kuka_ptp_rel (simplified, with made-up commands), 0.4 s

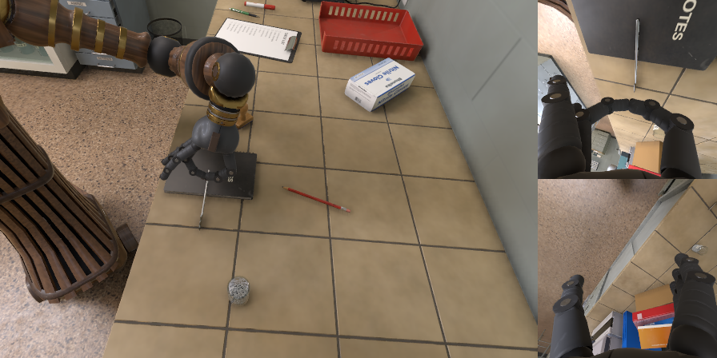R joints 113 -22 4 9 -115 -66, 662 22 373, 0 0 -100, 0 100 0, 126, tips 0 -75 145, 23 74 147, 0 74 147, -23 74 147. L joints 24 58 95 -95 106 62, 515 442 96, 10 -43 -90, 68 69 -25, 0, tips 0 10 128, 23 -89 140, 0 -3 130, -23 -78 145. Torso joints 720. Camera 879 289 636, -42 40 -81, 61 79 8

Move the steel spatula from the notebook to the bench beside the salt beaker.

R: PTP_REL {A1 -0.09, A2 0.01, A3 0.16, A4 -0.02, A5 -0.08, A6 0.00}
L: PTP_REL {A1 -0.92, A2 -2.78, A3 1.91, A4 -6.50, A5 2.02, A6 0.68}
L: GRIP(13.3)
L: SET_thumb({thumb_x 0.0, thumb_y 12.9, thumb_z 2.8})
L: SET_index({index_x 0.0, index_y -10.5, index_z -8.0})
L: SET_middle({middle_x 0.0, middle_y -20.2, middle_z 4.4})
L: SET_ring({ring_x 0.0, ring_y -20.4, ring_z -12.1})
